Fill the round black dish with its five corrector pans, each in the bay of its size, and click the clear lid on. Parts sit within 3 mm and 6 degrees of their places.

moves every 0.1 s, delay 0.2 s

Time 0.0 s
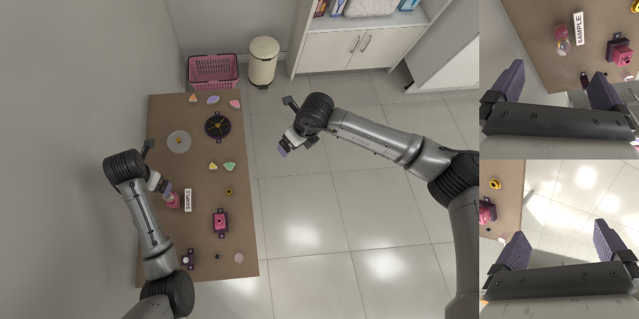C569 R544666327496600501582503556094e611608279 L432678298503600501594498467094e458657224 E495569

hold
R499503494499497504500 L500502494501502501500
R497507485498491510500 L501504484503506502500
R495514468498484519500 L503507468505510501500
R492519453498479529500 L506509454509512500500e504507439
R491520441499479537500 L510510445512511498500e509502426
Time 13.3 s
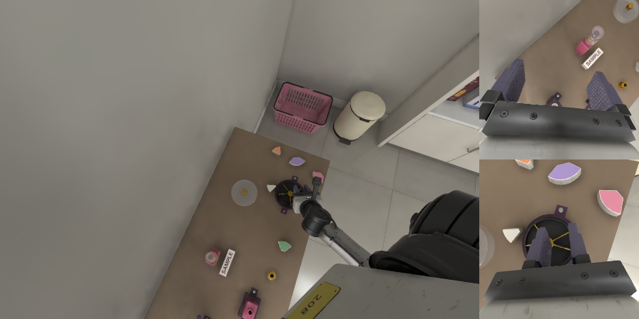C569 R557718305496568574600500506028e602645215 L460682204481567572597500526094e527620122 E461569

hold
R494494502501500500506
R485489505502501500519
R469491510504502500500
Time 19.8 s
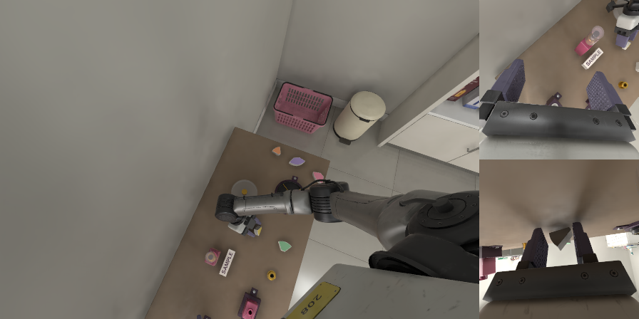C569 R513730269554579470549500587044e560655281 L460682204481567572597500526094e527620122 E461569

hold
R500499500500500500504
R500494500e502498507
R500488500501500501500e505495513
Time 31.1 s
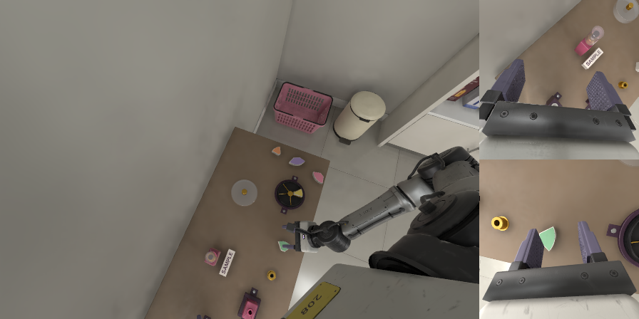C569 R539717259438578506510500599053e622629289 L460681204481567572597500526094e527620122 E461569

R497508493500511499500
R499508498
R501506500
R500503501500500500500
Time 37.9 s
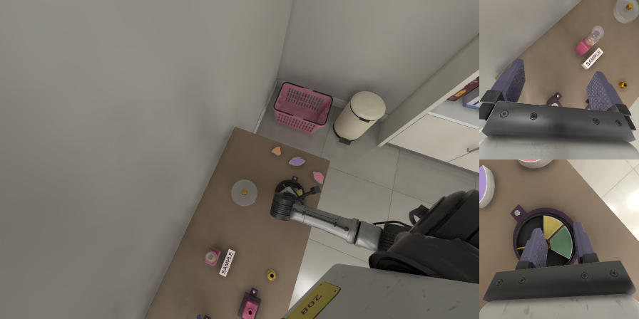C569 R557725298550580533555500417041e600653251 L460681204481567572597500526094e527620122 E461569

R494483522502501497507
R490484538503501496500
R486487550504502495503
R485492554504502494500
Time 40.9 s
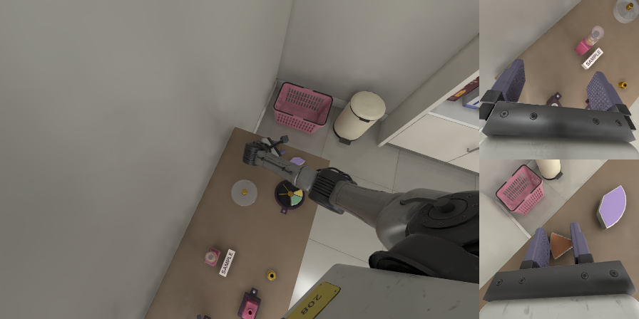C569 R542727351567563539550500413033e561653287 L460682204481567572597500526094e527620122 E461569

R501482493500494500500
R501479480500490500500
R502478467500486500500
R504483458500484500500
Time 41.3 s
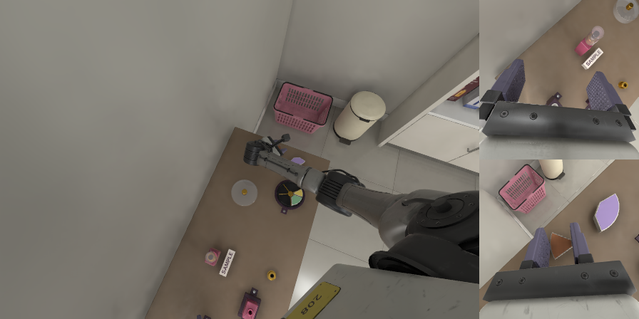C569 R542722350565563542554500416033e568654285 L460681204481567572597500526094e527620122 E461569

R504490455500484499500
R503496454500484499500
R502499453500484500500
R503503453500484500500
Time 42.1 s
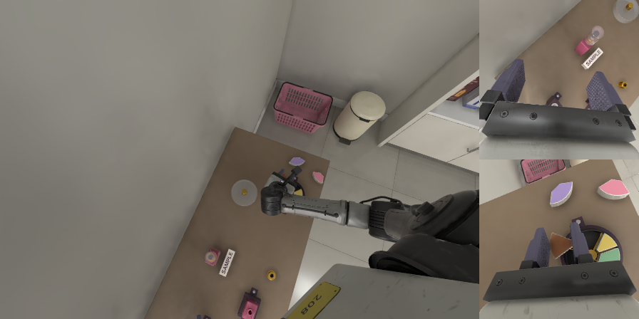C569 R544715315541563566585500448033e598652266 L460681204481567572597500526094e527620122 E461569

R500509497
hold
hold
hold
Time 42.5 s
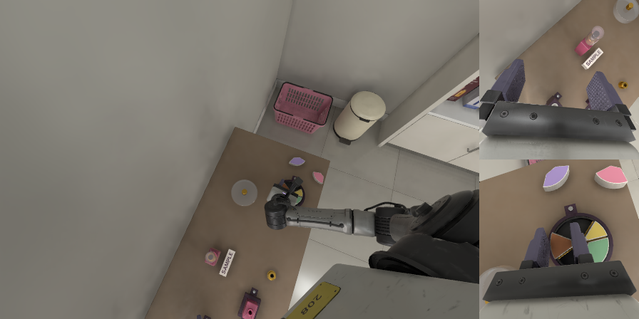C569 R545719309535563569589500454033e600652263 L460681204481567572597500526094e527620122 E461569

R500504500
R499508500
R499508500
R500506500
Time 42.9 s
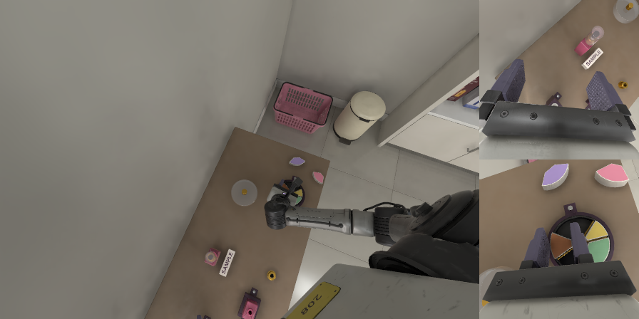C569 R545721309535563569589500454033e599652263 L460681204481567572597500526094e527620122 E461569

R500505500
R500505500
R499505500
R500504500
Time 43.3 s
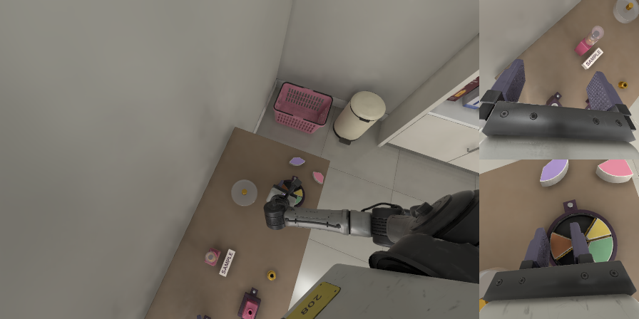C569 R545723309536563569589500454033e598653263 L460681204481567572597500526094e527620122 E461569

R500502500
hold
hold
R500500500
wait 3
R500500500500500500510
R500500500500500500508
hold
hold
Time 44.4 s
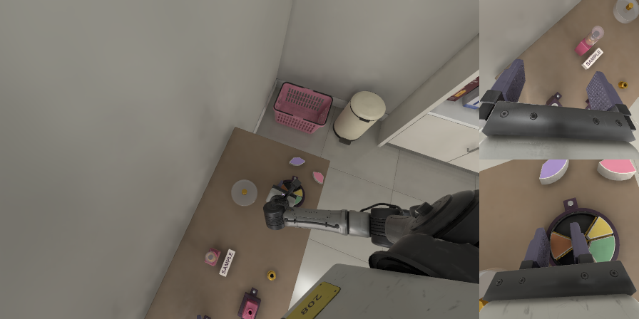C569 R545725309535563569589500454033e597653263 L460681204481567572597500526094e527620122 E461569

hold
hold
R500498500
R500494500
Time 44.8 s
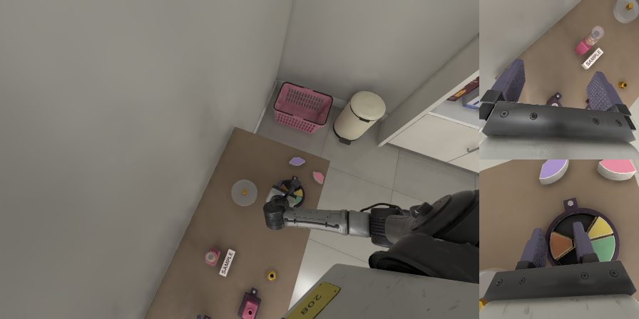C569 R545725309535563569589500454041e597653263 L460681204481567572597500526094e527620122 E461569

R501489501500502500503
R503486503500507500500
R506485508500513500507
R512485518500521500500
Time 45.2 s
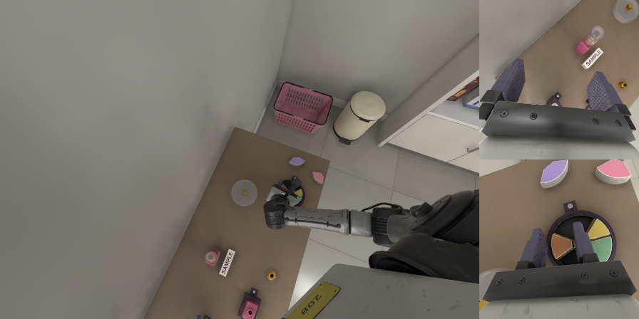C569 R545721309537563568588500452041e598653263 L460681204481567572597500526094e527620122 E461569

R517487527500526500503
R519491532500528500500
R520495532500529500503
R519499531500529500500
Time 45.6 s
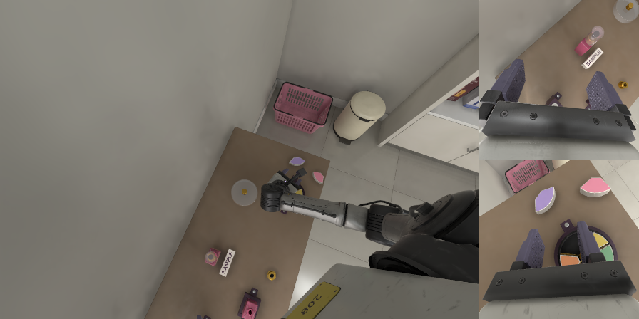C569 R550716317556563553569500427051e595654264 L460681204481567572597500526094e527620122 E461569

R519502532500529500500
R518505531500528501500
R516507527500526501500
R511509519500520500500
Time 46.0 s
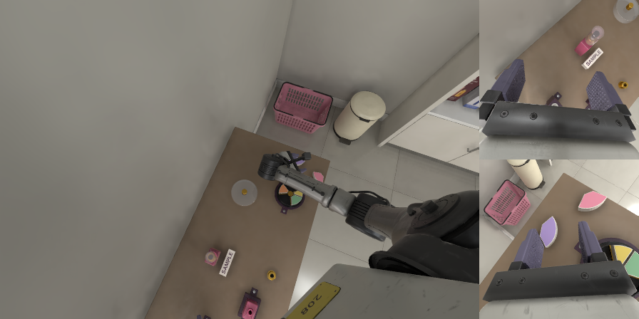C569 R559716331573564525532500405054e585656271 L460681204481567572597500526094e527620122 E461569

R506510510500513500500
R502509504
R501507501
R500504500
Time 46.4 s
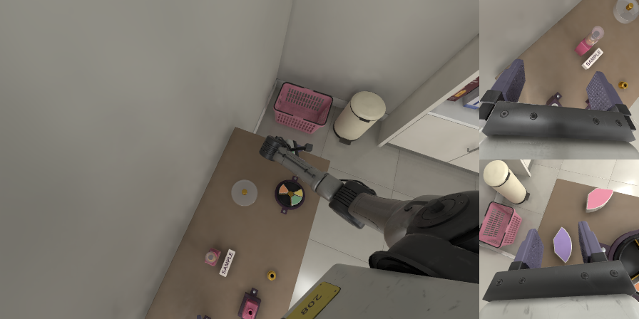C569 R563720338577564505507500400054e576655279 L460681204481567572597500526094e527620122 E461569

R500501500500500500500
hold
hold
R500507500500500500496
R500513500500500500494
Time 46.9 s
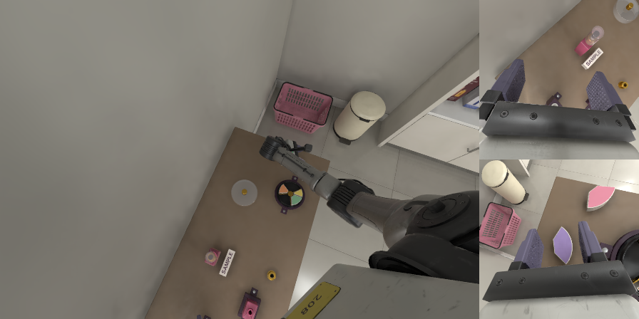C569 R563721338577564505507500400054e574655279 L460681204481567572597500526094e527620122 E461569

R499514500
R500511500
R500508501500500500495
R500505500500500500480
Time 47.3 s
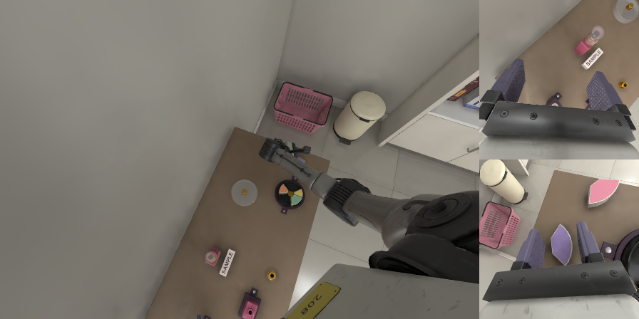C569 R563726338577564505506500400048e572655280 L460681204481567572597500526094e527620122 E461569

hold
hold
hold
R500500500
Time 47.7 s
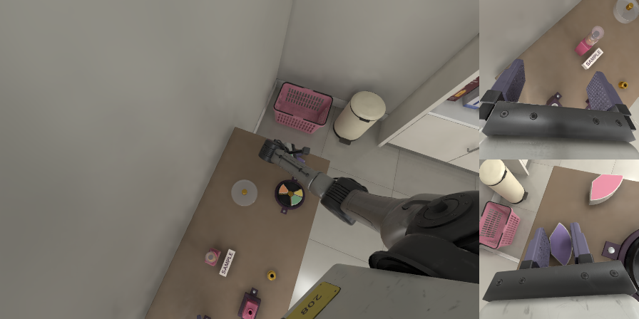C569 R563727338577564505506500400033e570655281 L460681204481567572597500526094e527620122 E461569

R500496500
R500492500
R501492501500495500500
R500493502500489500500
R500491501500480500500
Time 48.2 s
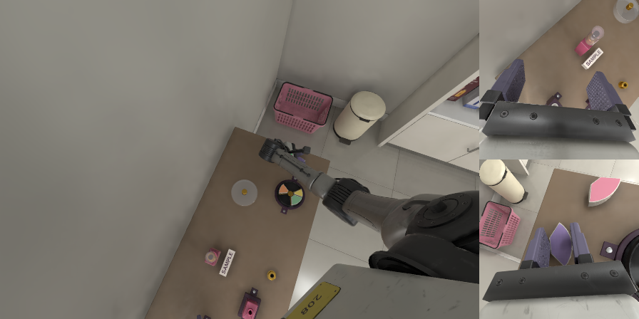C569 R563725338577564506507500400033e571655280 L460681204481567572597500526094e527620122 E461569

R498489500500474500500
R498489498500471500500
R497490498500470500500
R496491496500470500500
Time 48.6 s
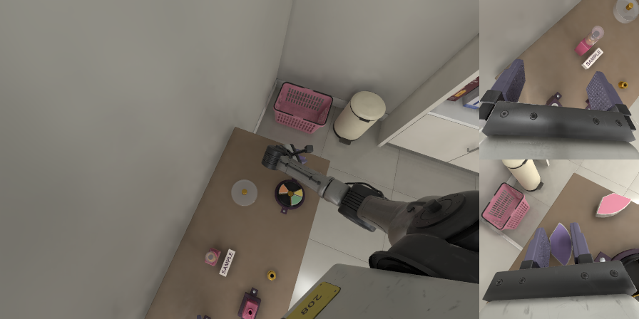C569 R562721338571564529537500407033e581655277 L460681204481567572597500526094e527620122 E461569

R496492494500471500500
R495494492500471500500
R494495492500471500500
R494495491500470500500
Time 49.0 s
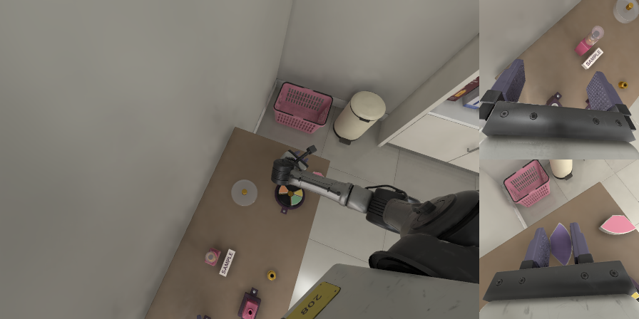C569 R561718336552564556573500432033e597651274 L460681204481567572597500526094e527620122 E461569

R494496491500470500500
R494497490500471500500
R493498489500471500500
R493498489500471500500
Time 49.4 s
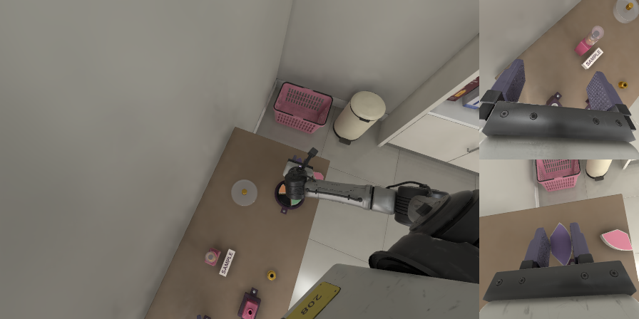C569 R558716332524564573595500469033e611644275 L460681204481567572597500526094e527620122 E461569

R493499488500470500500
R493499488500470500500
R493499487500470500500
R493500486500471501500
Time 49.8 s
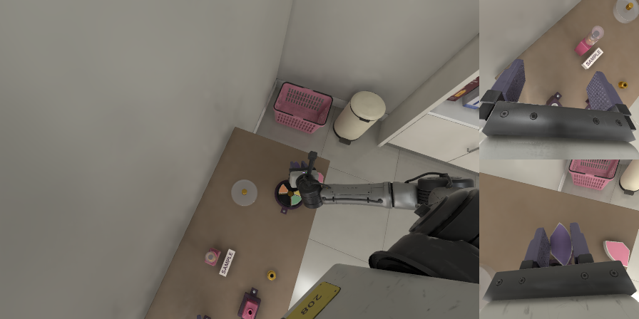C569 R555715327491564576599500512033e620635279 L460681204481567572597500526094e527620122 E461569

R493500486499471501500
R494501485499470500500
R494501485500470500500
R494502485500471500500
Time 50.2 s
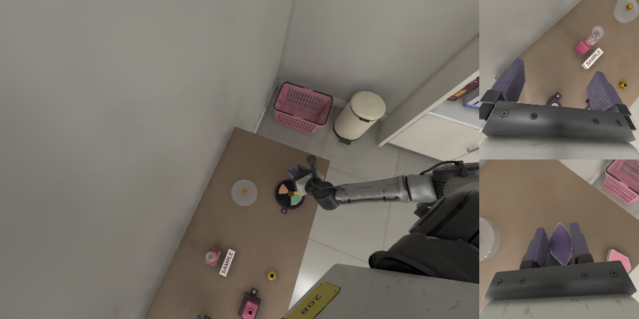C569 R552715321460564565585500552033e626627284 L460681204481567572597500526094e527620122 E461569

R494503484500471500500
R494503485500470500500
R496505486500471500500e496492517
R497505490500477500500e492492524
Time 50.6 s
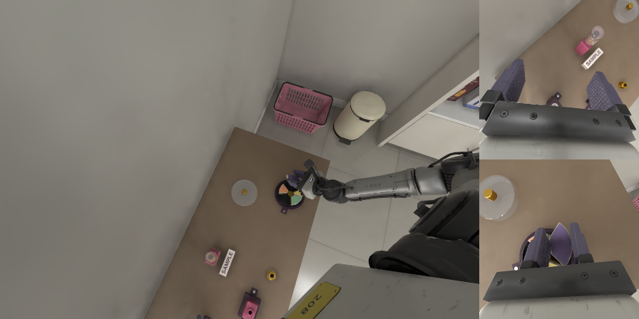C569 R549716315436564543555500583033e629622288 L460681204481567572597500526094e527620122 E461569

R498504495500484500500
R499506497500492500500
R500507498500497500500
hold
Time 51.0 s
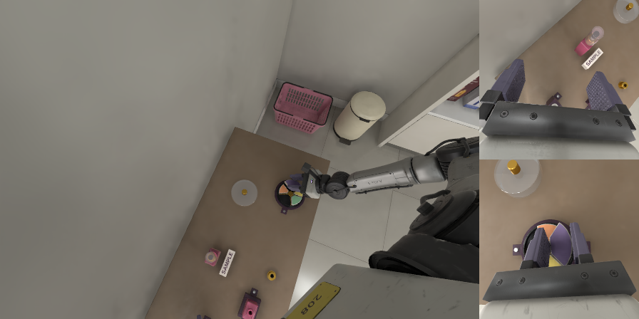C569 R548718311427564522529500596033e626619295 L460681204481567572597500526094e527620122 E461569

hold
hold
hold
R500504499
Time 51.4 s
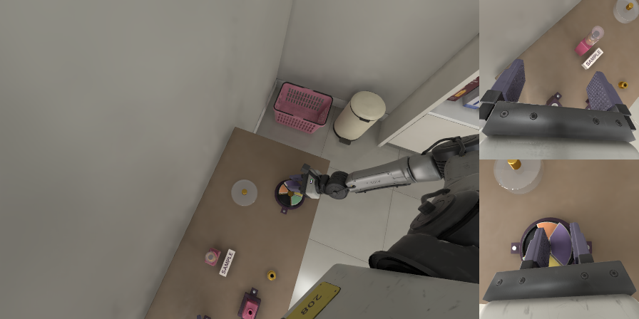C569 R548720311426564521527500596033e625620296 L460681204481567572597500526094e527620122 E461569

R501508499
R501509499
R501507500
R501505501
R500505501
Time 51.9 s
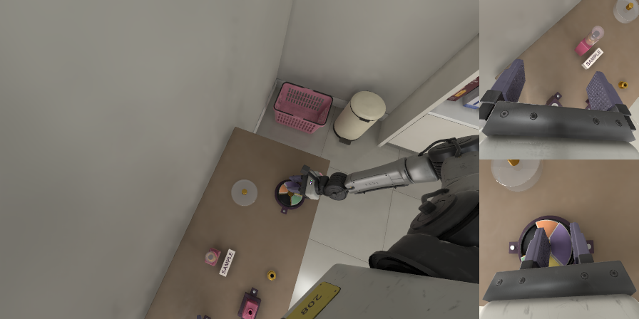C569 R549722310426564521528500596033e624622296 L460681204481567572597500526094e527620122 E461569

R500504500
R500504500
hold
R500501500
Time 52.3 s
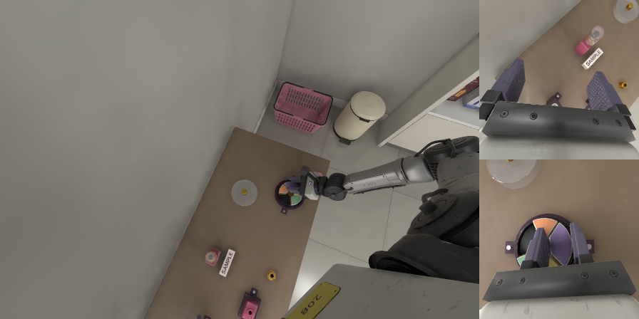C569 R549724310426564521527500596033e622623296 L460681204481567572597500526094e527620122 E461569

hold
hold
R500501500500500500510
R500501500500500500508
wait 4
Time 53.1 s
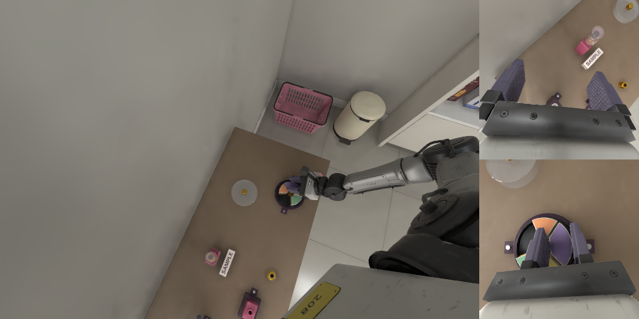C569 R549725310426564521528500596033e622623296 L460681204481567572597500526094e527620122 E461569

R500497500
R500492500
R502487501500502500504
R505485502500507500500
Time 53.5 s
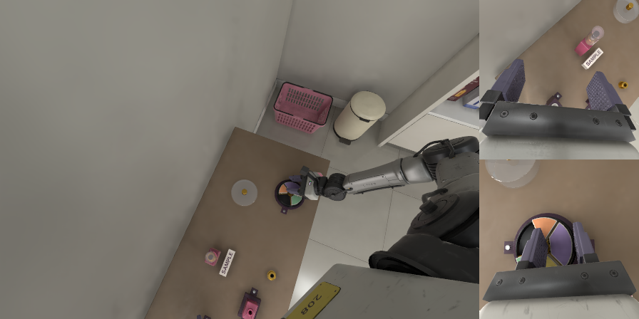C569 R549724310426564521528500596041e622623296 L460681204481567572597500526094e527620122 E461569

R514485506500513499508
R527487511500520499500
R536490516500524500504
R540494518500525500500
